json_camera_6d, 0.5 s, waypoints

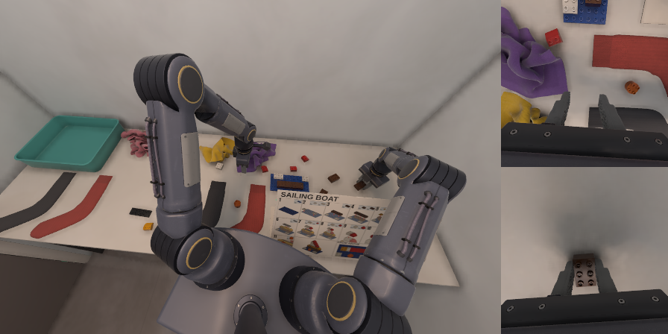R 553 85 884, 0 54 84, 43 76 -49, 31. L -24 -5 798, 0 54 84, -14 83 -54, 44. Base. Head 20 57. Camera 808, 0 -54 -84
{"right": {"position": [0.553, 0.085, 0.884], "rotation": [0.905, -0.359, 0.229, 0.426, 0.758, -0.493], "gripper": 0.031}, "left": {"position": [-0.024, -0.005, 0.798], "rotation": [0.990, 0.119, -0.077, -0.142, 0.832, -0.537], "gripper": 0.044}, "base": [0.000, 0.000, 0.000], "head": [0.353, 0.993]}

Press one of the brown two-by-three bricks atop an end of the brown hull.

{"right": {"position": [0.521, 0.058, 0.841], "rotation": [0.754, -0.550, 0.359, 0.657, 0.629, -0.416], "gripper": 0.000}, "left": {"position": [-0.024, -0.005, 0.798], "rotation": [0.990, 0.119, -0.077, -0.142, 0.831, -0.537], "gripper": 0.044}, "base": [0.000, 0.000, 0.000], "head": [0.351, 0.992]}
